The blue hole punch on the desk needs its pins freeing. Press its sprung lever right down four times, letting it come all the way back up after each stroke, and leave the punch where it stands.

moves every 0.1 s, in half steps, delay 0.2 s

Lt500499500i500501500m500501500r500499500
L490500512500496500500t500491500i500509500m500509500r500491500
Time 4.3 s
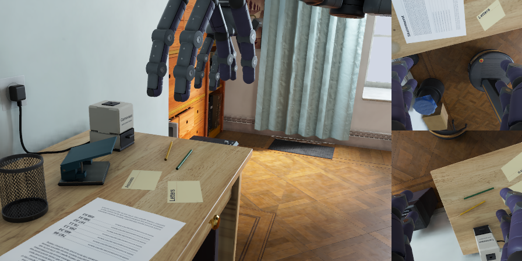C517 R522537489500600500441500419151t522413676i522587676m478587676r478413676e619483537 L506520380500600500559500581151t522588676i522412676m478412676r478588676e579448303

L474502530500492502500t500488500i500512500m500512500r500488500
L462504546501488504500t500489500i500511500m500511500r500489500
L455506555501486504500t500492500i500511500m500511500r500489500
L452506559501486504500t500495500i500511500m500511500r500489500e418564522
L460504548503488504500t500495500i500511500m500511500r500489500e428580516
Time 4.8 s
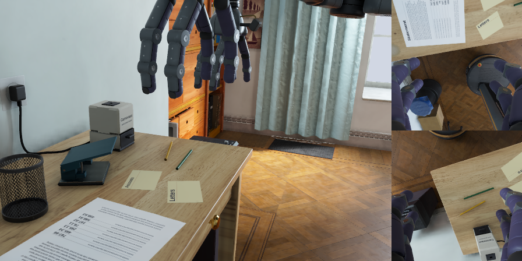C517 R522537489500600500441500419151t522413676i522587676m478587676r478413676e619483537 L500520387499600500553501585130t522575676i522425676m478425676r478575676e571451305

L470504532502492502500t500494500i500511500m500511500r500489500e449564513
L477502525501494504500t500493500i500511500m500511500r500489500e464534517
L479502525501492504500t500492500i500511500m500511500r500489500e475506520
L480502527500492502500t500492500i500511500m500511500r500489500
L478504529502494502500t500491500i500512500m500512500r500488500
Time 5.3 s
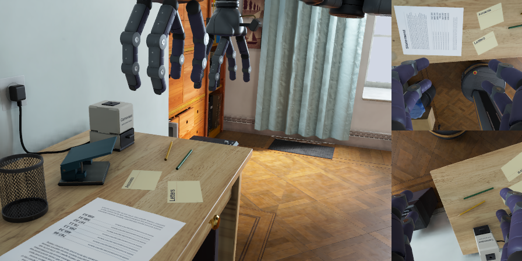C517 R522537488500600500441500419151t522413676i522587676m478587676r478413676e619483537 L490521398497600500545501589103t522565676i522442676m478442676r478557676e554465311

L471506536503492504500t500491500i500512500m500512500r500488500
L460508546503488504500t500491500i500512500m500512500r500488500
L453510553501486504500t500491500i500512500m500512500r500488500
L446516564501482506500t500489500i500512500m500512500r500488500
L438520573503480506500t500488500i500512500m500512500r500488500
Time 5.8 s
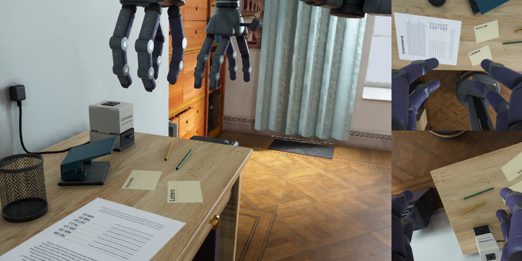C517 R522537489500600500441500419151t522413676i522587676m478587676r478413676e619483537 L482523408495600500536501593072t522551676i522460676m478460676r478540676e549453321

L434524578505480505500t500488500i500513500m500513500r500487500
L434530576503478508500t500487500i500506500m500506500r500494500
L434536576503478508500t500487500i500506500m500506500r500494500
L436538574503478508500t500488500
L437544571503478508500t500494498i500512497m500512497r500488497
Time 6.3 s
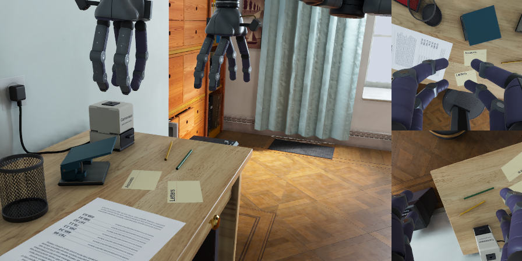C517 R522537489500600500441500419151t522413676i522587676m478587676r478413676e619483537 L464530428491600499517502598037t522531676i522476676m478476676r478524676e538443346

L441552567503480508500t500498500i500501500m500501500r500499500
L448556558503480508500t500498500i500499500m500499500r500501500
L454556549503482508500
L467548537503486506500
L477536523503490506500
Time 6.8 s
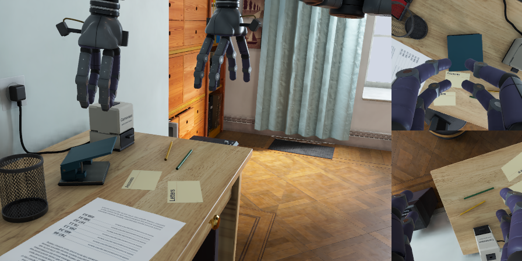C517 R522537489500600500441500419151t522413676i522587676m478587676r478413676e619483537 L449544447487599498498501600023t522522676i522480676m478480676r478520676e529449372

L485518510
L496506501500498502500
L500498498
hold
hold
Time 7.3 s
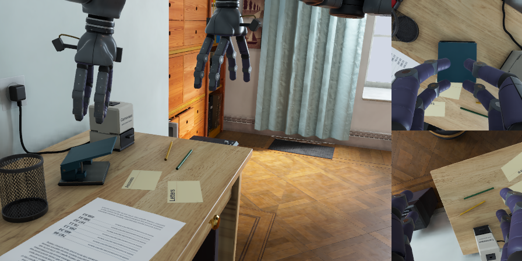C517 R522537489500600500441500419151t522413676i522587676m478587676r478413676e619483537 L444551451485599498491500600023t522521676i522479676m478479676r478521676e526454381

hold
L494524499
L490548499
L490560501
L492558503e491534507
L500552500e492530499
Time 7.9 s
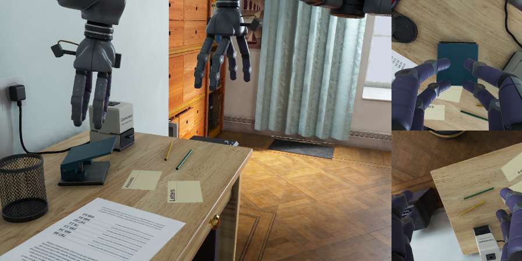C517 R523537489500600500441500419151t522413676i522587676m478587676r478413676e619483537 L443556451485599498491500600023t522521676i522479676m478479676r478521676e525457382

L508542497502500502500e495512497
L508522497e499500496
hold
hold
Lm500498501
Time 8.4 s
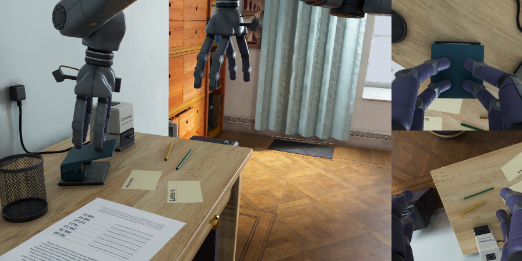C517 R522537489500600500441500419151t522413676i522587676m478587676r478413676e619483537 L443568451484599499491499600023t522521676i522479676m478480675r478521676e524462383

L502504500
Lr500501501
L502498500t500502500i500498500m500496501r500503501
L500470500
L498440498m500495501
L494424499m500498501
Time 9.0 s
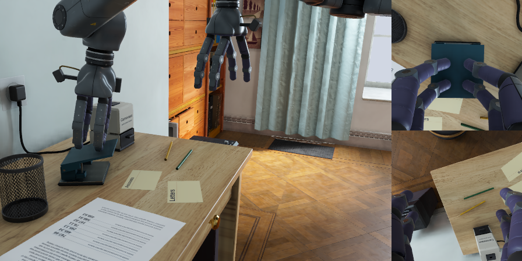C517 R522537489500600500441500419151t522413676i522587676m478587676r478413676e619483537 L443568451484599499491499600024t522522676i522479676m478479675r478521676e524462383

L492430499m500501500
L494452499r500500499
L498478500
L500504500
L502524500
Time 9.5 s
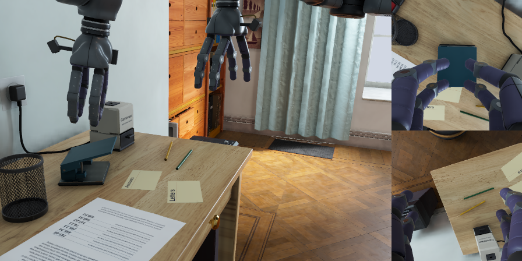C517 R523537489500600500441500419151t522413676i522587676m478587676r478413676e619483537 L442552451484599500491499600027t522523676i522477676m478476676r478523676e526456381

L504542501
L508552501
L508550501
L506542501
L504524501
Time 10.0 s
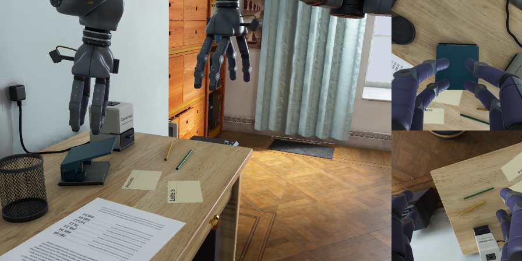C517 R522537489500600500441500419151t522413676i522587676m478587676r478413676e619483537 L442559451484599499491499600027t522523676i522477676m478477676r478523676e525458382

L502506500
L498480498
L496458499
L494442499
L492438499
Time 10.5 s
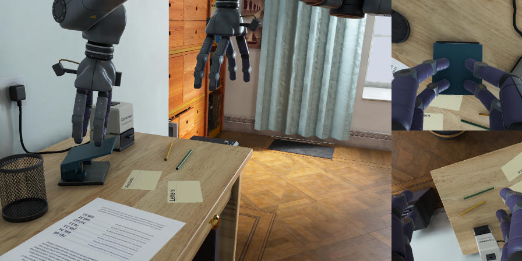C517 R522537489500600500441500419151t522413676i522587676m478587676r478413676e619483537 L443565451484599499491499600027t522523676i522477676m478477676r478523676e525460382

L496454501
L498476500
L500502500
L500522500
L504542501e492520501
